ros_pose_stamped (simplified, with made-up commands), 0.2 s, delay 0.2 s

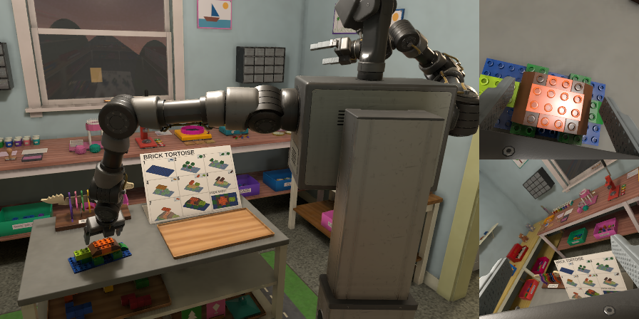R 488 34 696, 55 82 -16, 71 -56 -43, 110. L 231 791 81, 47 34 -82, 58 -81 0, 95. Base. Camera -878 341 738, 95 -2 -31, -1 -100 2
right_pose: {position: {x: 0.4881, y: 0.0336, z: 0.6959}, orientation: {x: -0.737, y: -0.198, z: -0.488, w: 0.424}}
right_gripper: {position: 0.1100}
left_pose: {position: {x: 0.2309, y: 0.7911, z: 0.0806}, orientation: {x: -0.907, y: -0.292, z: -0.288, w: 0.092}}
left_gripper: {position: 0.0946}
base: {forward: 0.0000, left: 0.0000, turn_left: 0.000}

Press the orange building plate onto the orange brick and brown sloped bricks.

right_pose: {position: {x: 0.4875, y: 0.0331, z: 0.6958}, orientation: {x: -0.737, y: -0.198, z: -0.488, w: 0.424}}
left_pose: {position: {x: 0.2016, y: 0.7708, z: 0.1615}, orientation: {x: -0.907, y: -0.293, z: -0.288, w: 0.092}}
left_gripper: {position: 0.1098}
